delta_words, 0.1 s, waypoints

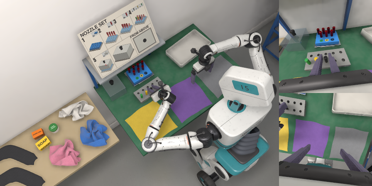R 244 1589 935, 0 100 0, 81 0 58, 128. L -80 1695 921, -45 64 62, 81 0 59, 25. Base. Camera 1763, -8 88 46, 100 9 0

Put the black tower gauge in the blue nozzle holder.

R right 0 L down 9 tipnear 1 close 1 B500500500
